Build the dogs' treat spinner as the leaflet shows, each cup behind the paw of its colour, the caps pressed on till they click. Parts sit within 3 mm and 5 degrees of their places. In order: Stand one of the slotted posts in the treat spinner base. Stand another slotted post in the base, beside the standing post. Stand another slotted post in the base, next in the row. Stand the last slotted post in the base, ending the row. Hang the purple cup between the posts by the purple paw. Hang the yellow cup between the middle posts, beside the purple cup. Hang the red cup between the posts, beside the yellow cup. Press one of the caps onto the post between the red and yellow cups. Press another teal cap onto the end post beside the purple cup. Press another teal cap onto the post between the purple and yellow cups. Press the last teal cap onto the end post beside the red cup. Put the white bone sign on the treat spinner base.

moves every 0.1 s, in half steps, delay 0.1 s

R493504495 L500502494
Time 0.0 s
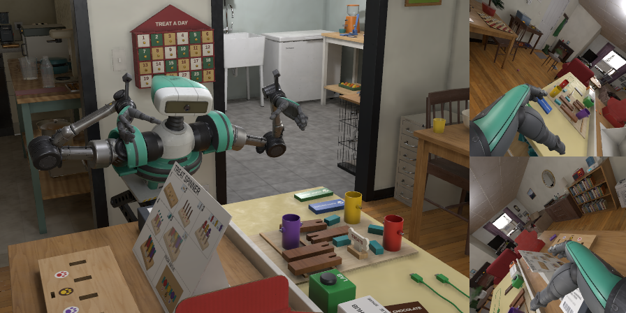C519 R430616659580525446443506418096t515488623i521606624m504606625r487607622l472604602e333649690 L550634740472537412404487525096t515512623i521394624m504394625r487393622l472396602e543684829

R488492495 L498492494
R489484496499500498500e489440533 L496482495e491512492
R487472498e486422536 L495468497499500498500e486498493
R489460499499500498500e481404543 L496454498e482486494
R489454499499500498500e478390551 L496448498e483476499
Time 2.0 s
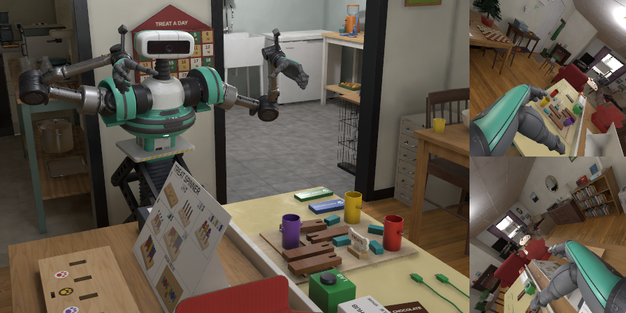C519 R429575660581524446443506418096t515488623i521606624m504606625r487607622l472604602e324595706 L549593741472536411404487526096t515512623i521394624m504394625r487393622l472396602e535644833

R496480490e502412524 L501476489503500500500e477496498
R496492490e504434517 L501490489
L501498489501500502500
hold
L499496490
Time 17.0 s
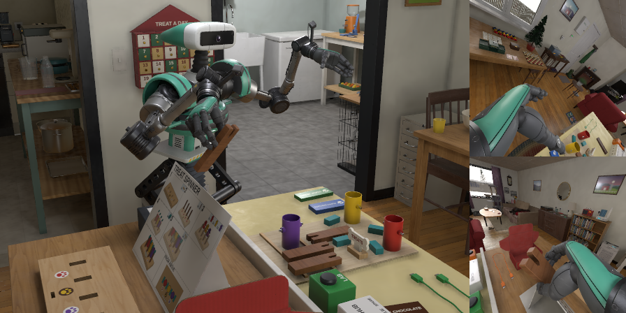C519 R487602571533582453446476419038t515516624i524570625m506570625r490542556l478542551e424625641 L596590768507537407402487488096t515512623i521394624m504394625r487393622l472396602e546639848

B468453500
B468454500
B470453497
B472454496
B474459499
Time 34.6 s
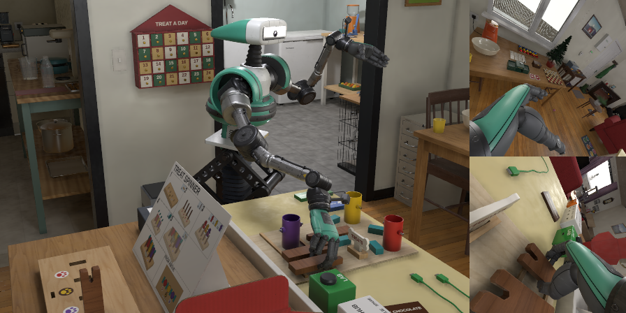C519 R556690580465593486540501408038t516520624i524573625m506573625r490540562l479539555e513638671 L649590821523537410405487471096t515512623i521394624m504394625r487393622l472396602e586639891

R505466485
R505456485r500501497l500500498
R504450486500506494500e446482486
R504448486500512484500
R504442486499516474500t501523494r500501498l500501499
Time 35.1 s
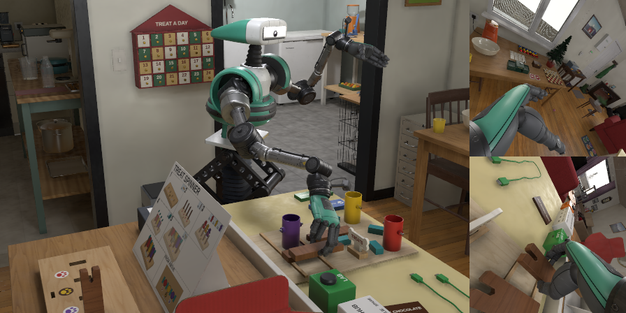C519 R557679580467594486538500408038t516520624i524573626m506573625r490541558l479539553e510635670 L649590821523537410405487471096t515512623i521394624m504394625r487393622l472396602e586639891

R502430487498520467500
R504418489497522466500
R506412489497522466500r499501499l500501499
R508408491497522466500
R509406489497522466500
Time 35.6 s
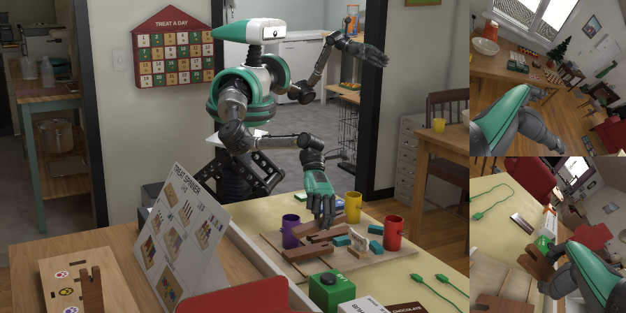C519 R558659580492599487520489403038t515520624i524573626m506573625r490542556l478541551e502631668 L649590821523537410405487471096t515512623i521394624m504394625r487393622l472396602e586639891

R508404491498522467500
R508404491498520467500
R509402492497520466500
R509406492497522466500
R508406493497522466500
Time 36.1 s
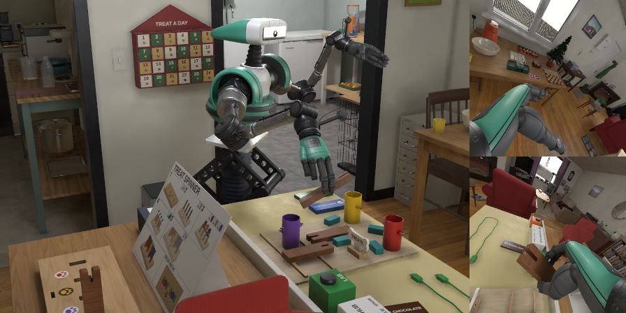C519 R560633580519597483498483401038t515520624i524573626m506573625r490542556l478541551e499627667 L649590821523537410405487471096t515512623i521394624m504394625r487393622l472396602e586639891

R509410492498522467500
R508416493498520467500e493480495
R509424495498518470500e492482497
R506434495498516473500
R506446495498516476500
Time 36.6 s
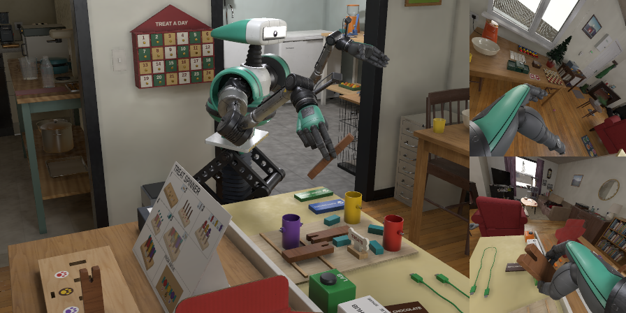C519 R562611581541588475475484404038t515520624i524573626m506573625r490542556l478541551e501622666 L649590821523537410405487471096t515512623i521394624m504394625r487393622l472396602e586639891

R505464493498512483500
hold
R505498490500500497500
hold
hold
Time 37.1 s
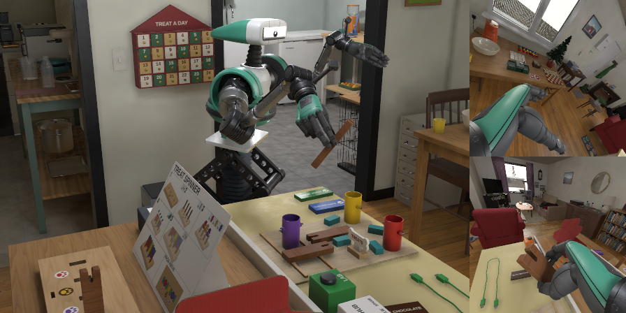C519 R563604581548583471468486406038t515520624i524573626m506573625r490542556l478541551e503621665 L649590821523537410405487471096t515512623i521394624m504394625r487393622l472396602e586639891

B499499499
B497495496
B493489491
B489482486
B485477481
B481472477
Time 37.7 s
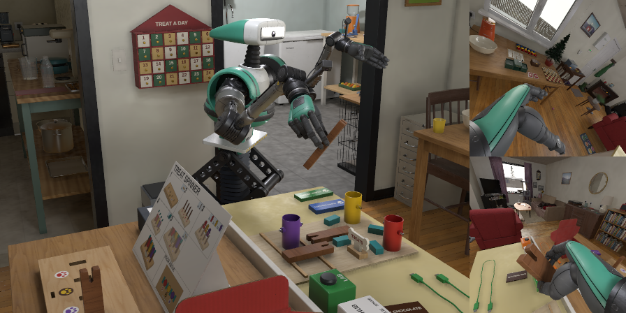C519 R555604578547583470466486407038t515520624i524573626m506573625r490542556l478541551e496621663 L647590816521537409405486473096t515512623i521394624m504394625r487393622l472396602e584639886

B478467472
B475463469
B473460466
B471458465
B470455463
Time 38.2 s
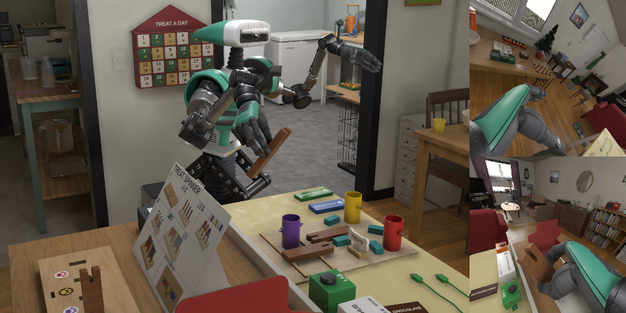C519 R516604562544583465457486411038t515520624i524573626m506573625r490542556l478541551e466621654 L630590790511537408402487482096t515512623i521394624m504394625r487393622l472396602e576639867

B470454462
B469454461
B469455462
B470456463
B472458465
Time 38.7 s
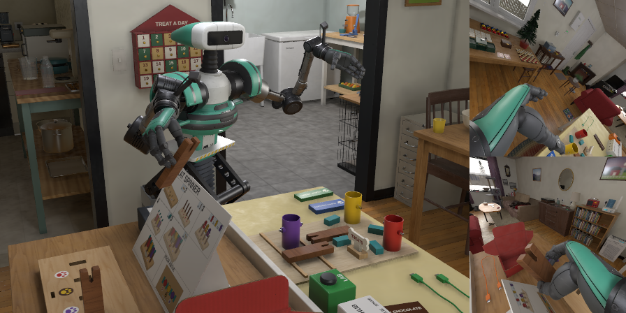C519 R461604548539583460445486418038t515520624i524573626m506573625r490542556l478541551e424621646 L605590758499537407401487496096t515512623i521394624m504394625r487393622l472396602e562639842

B474461467
B477465471
L507502499 B480467472
B484470474
Rt503523494r500501500l500501500 B487477481
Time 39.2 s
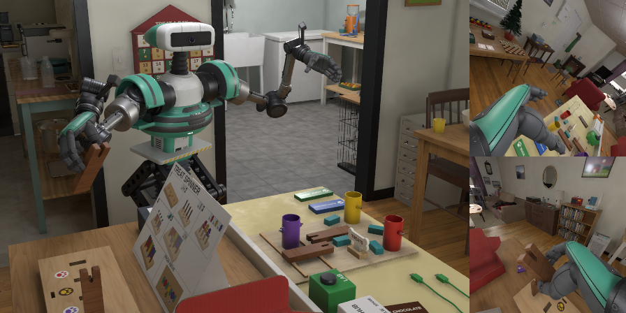C519 R412604543536582456436487424038t515520624i524573626m506573625r490542556l478541551e390621643 L578588736489537408401488507096t515512623i521394624m504394625r487393622l472396602e547640824

B491486489
L520508504 B494493495
hold
hold
hold
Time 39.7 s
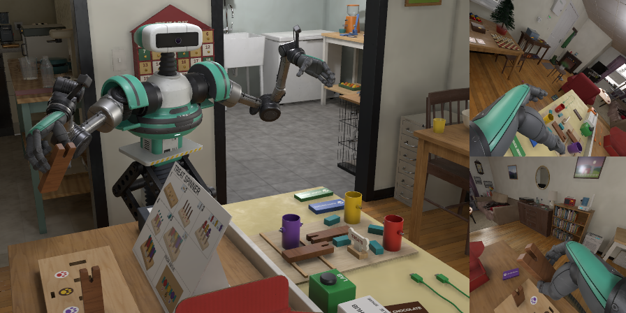C519 R398604542533582454433486427038t515520624i524573626m506573625r490543556l478542551e378622643 L572590728485537408401487511096t515512623i521394624m504394625r487393622l472396602e541641816

hold
hold
R499504490
hold
hold
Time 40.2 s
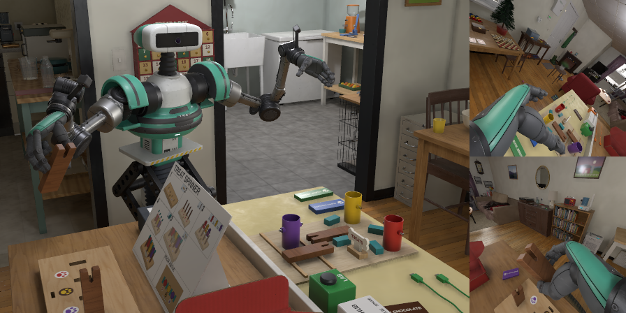C519 R398604542533583454433486427038t515520624i524573626m506573625r490543556l478542551e378622643 L572590728485537408401487511096t515512623i521394624m504394625r487393622l472396602e541641817

hold
R506514492496506493500 L505504496
R509528492491512484500
R513552491489516478500
R518572490486516475500
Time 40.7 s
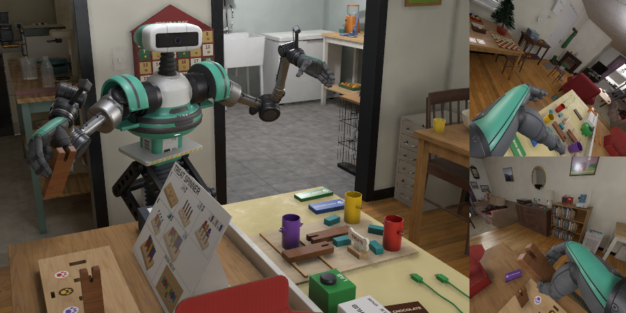C519 R399607541536578449429488431038t515520624i524573626m506573625r490543556l478542551e377624644 L572590728485537408401487511096t515512623i521394624m504394625r487393622l472396602e541642817

R522594492486518472500
R520604493486520472500 L503500495
R517610496488520474500
R516612494486518475500
R515614495486518475500
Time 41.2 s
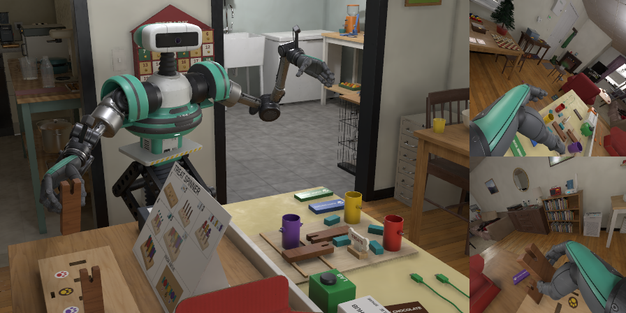C519 R403631541543561434417498444038t515520624i524573626m506573625r490543556l478542551e376643651 L572590728485537408401487511096t515512623i521394624m504394625r487393622l472396602e541642817

R513614497488518476500e504576557
R510608496489516478500e503566556
R510600496489514481500e505556551
R507588496490512482500e507548547
R506578498491512484500e504538544 L503500497500500500500
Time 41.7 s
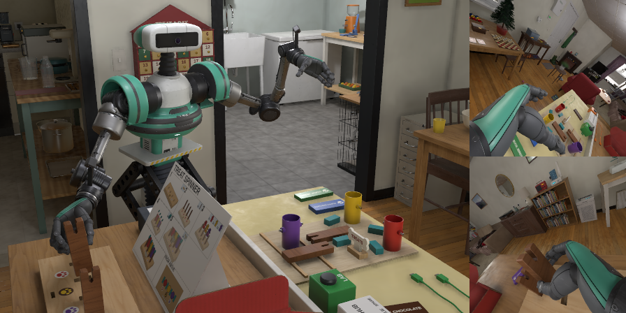C519 R405656541543545422411509456038t515520624i524573626m506573625r490543556l478542551e382660662 L572590728485537408401487511096t515512623i521394624m504394625r487393622l472396602e541642817

R505562496494510487500e500530537
R505550496496506493500
R502530496
R502514496
Rt501523495
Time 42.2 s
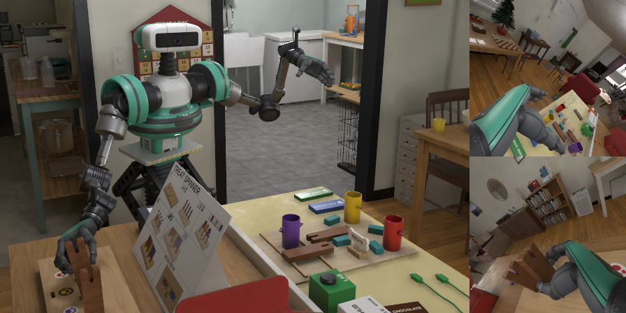C519 R405668541542538418409514460038t515520624i524573626m506573625r490543556l478542551e386665666 L572590728485537408401487511096t515512623i521394624m504394625r487393622l472396602e541642817

hold
hold
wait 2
R503504495
hold
hold
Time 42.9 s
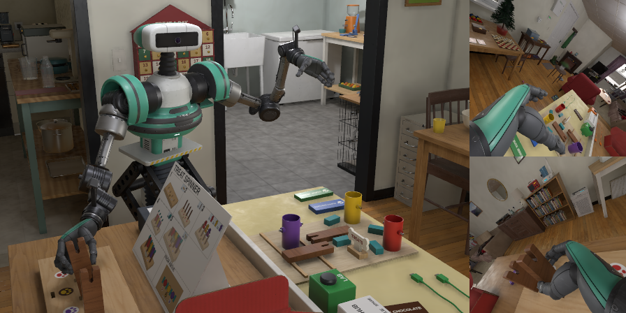C519 R405668541542538418409514460038t514519624i524573626m506573625r490543556l478542551e386665666 L572590728485537408401487511096t515512623i521394624m504394625r487393622l472396602e541642817

hold
R502512496500504497500
R505518496499508496500
R505520496
R500516494
R498512494
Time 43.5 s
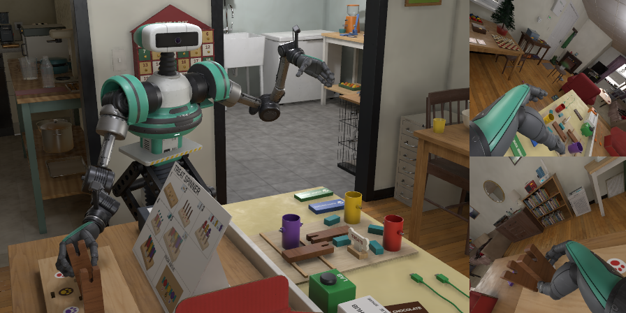C519 R406670541540537416408515463038t514519624i524573626m506573625r490543556l478542551e388666666 L572590728485537408401487511096t515512623i521394624m504394625r487393622l472396602e541642817

R495510494t503524494
R496508493498500504500
R498508494498500507500
R505512496497502508500
R510516499495502512500
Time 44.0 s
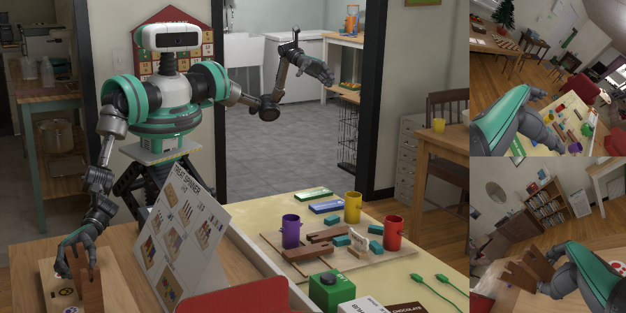C519 R405671540539537416408512463038t515519624i524573626m506573625r490543556l478542551e388666667 L572590728485537408401487511096t515512623i521394624m504394625r487393622l472396602e541642817

R514522501495500512500
R514526501495500512500 L503500495
R511526498497500508500
R510522496
R507520496498502501500
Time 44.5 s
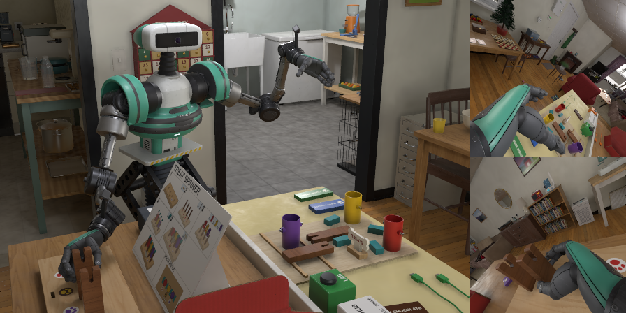C519 R407675541536537414407502463038t515519624i524573626m506573625r490543556l478542551e390668668 L572590728485537408401487511096t515512623i521394624m504394625r487393622l472396602e541642817

R505516496
hold
hold
R502508496t502512498i499494499m500494498
R500506497t499500500i499500500m500499500
Rt500499500i500501500m500501500
